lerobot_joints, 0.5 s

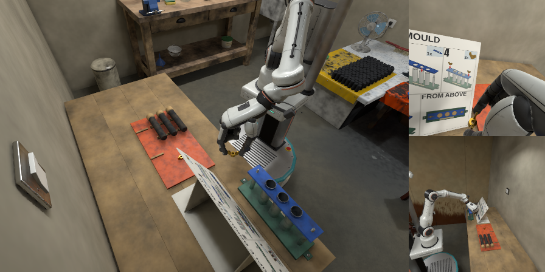R joints -32 15 101 -61 60 91, 651 236 177, 18 17 -97, 70 -71 1, 21, tips 22 38 176, 22 95 178, 9 64 89, -14 61 79, -31 59 72. Torso joints 466. Base. Camera 1067 513 782, -47 -48 -74, -74 68 3
{"j1.pos": -32.0, "j2.pos": 14.7, "j3.pos": 101.0, "j4.pos": -60.9, "j5.pos": 60.0, "j6.pos": 91.2, "grip.pos": 15, "thumb_x.pos": 21.9, "thumb_y.pos": 37.6, "thumb_z.pos": 176.0, "index_x.pos": 21.5, "index_y.pos": 94.7, "index_z.pos": 177.7, "middle_x.pos": 9.0, "middle_y.pos": 64.1, "middle_z.pos": 89.2, "ring_x.pos": -14.2, "ring_y.pos": 61.0, "ring_z.pos": 79.2, "little_x.pos": -31.1, "little_y.pos": 59.2, "little_z.pos": 71.7, "t1.pos": 465.7, "forward.pos": 0.0, "left.pos": 0.0, "turn_left.pos": 0.0}

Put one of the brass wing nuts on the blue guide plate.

{"j1.pos": -40.8, "j2.pos": 16.9, "j3.pos": 96.9, "j4.pos": -61.4, "j5.pos": 63.7, "j6.pos": 91.4, "grip.pos": 4, "thumb_x.pos": 22.6, "thumb_y.pos": 54.7, "thumb_z.pos": 171.5, "index_x.pos": 24.0, "index_y.pos": 77.1, "index_z.pos": 173.2, "middle_x.pos": 9.0, "middle_y.pos": 63.6, "middle_z.pos": 89.5, "ring_x.pos": -14.7, "ring_y.pos": 60.7, "ring_z.pos": 79.2, "little_x.pos": -30.3, "little_y.pos": 58.9, "little_z.pos": 72.2, "t1.pos": 465.6, "forward.pos": 0.0, "left.pos": 0.0, "turn_left.pos": 0.0}
